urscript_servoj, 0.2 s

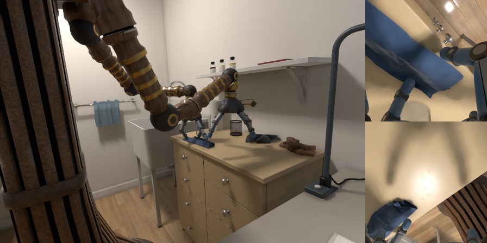R joints -27 23 18 94 -8 -115 -172, 663 -101 248, 0 0 -100, -100 1 0, 195, tips 0 -136 159, 138 0 162, 0 138 162, -138 0 162. L joints 51 54 -102 101 52 -87 54, 605 179 185, 0 -1 -100, -100 1 0, 70, tips 0 45 179, 144 0 160, 0 -45 179, -146 0 157. Torso joints 464. Base. Camera 0 -781 494, 48 86 -18, 86 -50 -7
servoj([-0.4764, 0.3953, 0.3150, 1.6469, -0.1319, -2.0127, -3.0100]) # right
rq_move(0) # right
set_thumb([0.000, -0.136, 0.159]) # right
set_index([0.138, 0.000, 0.162]) # right
set_middle([0.000, 0.138, 0.162]) # right
set_ring([-0.138, 0.000, 0.162]) # right
servoj([0.8956, 0.9409, -1.7771, 1.7560, 0.9155, -1.5111, 0.9392]) # left
rq_move(164) # left
set_thumb([0.000, 0.045, 0.179]) # left
set_index([0.144, 0.000, 0.160]) # left
set_middle([0.000, -0.045, 0.179]) # left
set_ring([-0.146, 0.000, 0.157]) # left
set_torso([0.464])
set_base([0.000, 0.000, 0.0000])

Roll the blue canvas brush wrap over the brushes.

set_thumb([0.000, -0.137, 0.159]) # right
set_index([0.139, 0.000, 0.161]) # right
servoj([0.8960, 0.9362, -1.7876, 1.7442, 0.9082, -1.4955, 0.9368]) # left
set_thumb([0.000, 0.044, 0.178]) # left
set_index([0.147, 0.000, 0.157]) # left
set_middle([0.000, -0.044, 0.178]) # left
set_ring([-0.147, 0.000, 0.157]) # left
set_base([0.000, 0.000, -0.0001])
